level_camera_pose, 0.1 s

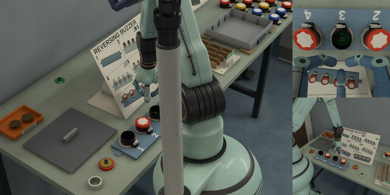R 13 1112 1389, 0 100 0, -91 0 -42, 20, tips 0 -19 132, 15 9 133, -16 9 132. Base. Camera 1996, 0 62 78, 100 -1 0
R503778597500600500409500458020t500500500i500500500m500500500 B500500500

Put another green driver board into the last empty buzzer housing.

R503778597500600500409500459020
